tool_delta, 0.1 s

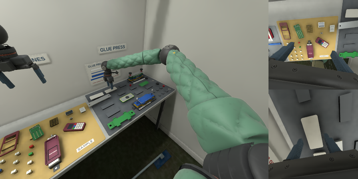R -234 495 734, 0 100 0, 64 0 -77, 62. L -508 228 366, 0 100 0, 92 0 38, 110. Base. Camera 550, 0 59 81, 100 -1 0

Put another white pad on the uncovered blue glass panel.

R499500508500500500500 L500500500 B500500500
